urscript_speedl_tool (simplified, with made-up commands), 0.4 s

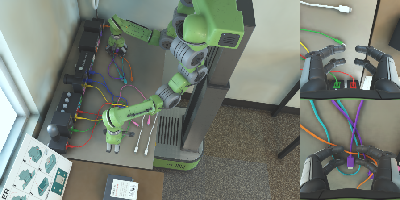R -107 1337 1252, -1 100 0, -99 -1 13, 25, tips 19 -20 130, 18 21 130, -18 21 130, -18 -20 131. L -71 1264 593, 0 100 0, -11 0 -99, 21, tips 19 18 131, 18 -19 131, -18 -19 131, -18 19 131. Base. Camera 1337, 6 82 56, 100 -8 0

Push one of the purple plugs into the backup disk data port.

right: speedl(in_tool([0.002, -0.001, 0.001, 0.00, 0.00, 0.00]), a=5)
right: rq_move(210)
right: set_thumb([0.000, 0.009, 0.000])
right: set_index([0.000, -0.003, 0.001])
right: set_middle([0.000, -0.005, 0.001])
right: set_ring([0.000, 0.008, 0.000])
left: speedl(in_tool([0.000, 0.000, 0.000, 0.00, 0.00, 0.00]), a=5)
left: rq_move(212)
left: set_thumb([0.000, 0.000, 0.000])
left: set_index([0.000, 0.000, 0.000])
left: set_middle([0.000, 0.000, 0.000])
left: set_ring([0.000, 0.000, 0.000])
set_base([0.000, 0.000, 0.000])
